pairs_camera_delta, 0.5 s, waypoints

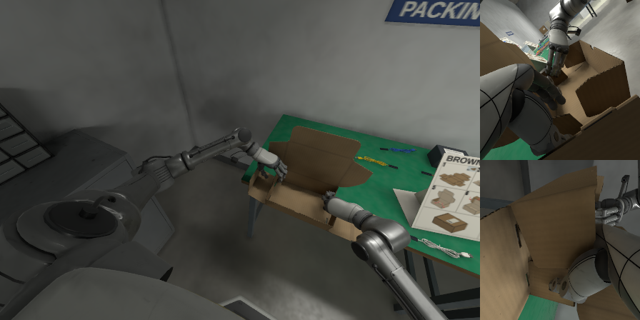R 374 164 711, 30 -17 94, -92 -29 25, 0, tips 17 40 134, 25 53 135, 7 53 135, -10 52 131. L 145 78 767, 31 72 62, -84 -9 53, 49, tips 13 -18 134, 25 -84 135, 6 -84 135, -11 -84 132. Base. Head 27 45. Camera 1471, 0 -71 -71

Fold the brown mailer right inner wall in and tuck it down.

R: position x=+1 y=+2 z=+4 rotation rx=-0.7 ry=-0.4 rz=+0.0 thumb thumb_x=-4 thumb_y=+34 thumb_z=-16 index index_x=-7 index_y=-25 index_z=-14 middle middle_x=+0 middle_y=-3 middle_z=-1 ring ring_x=+0 ring_y=-3 ring_z=-1 | L: position x=+10 y=+4 z=+11 rotation rx=+13.8 ry=-2.5 rz=-2.1 grip=-16 thumb thumb_x=+2 thumb_y=-7 thumb_z=+0 index index_x=+0 index_y=+9 index_z=+0 middle middle_x=+0 middle_y=+10 middle_z=+0 ring ring_x=+0 ring_y=+11 ring_z=+0 | base forward=+0 left=+0 turn_left=+0.0
